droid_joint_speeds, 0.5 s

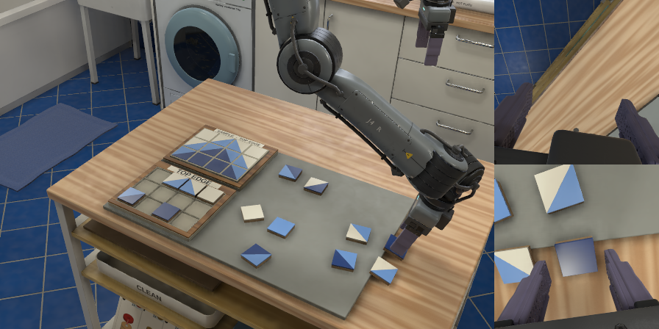R joints 11 13 14 49 -55 -75 61, 347 -343 47, -28 15 -95, 45 89 0, 60. L joints 7 -3 -18 95 -1 -102 19, 451 105 253, 0 0 -100, 0 -100 0, 94. Torso joints 756. Base. Camera 58 -1202 849, -3 81 -59, 100 4 0

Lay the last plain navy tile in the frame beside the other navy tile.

[0.04, 0.03, -0.08, -0.15, 0.13, 0.13, -0.11, 0.36, 0.00, 0.00, 0.00, 0.00, 0.00, 0.00, 0.00, 0.00, 0.000, 0.000, 0.000, 0.000]
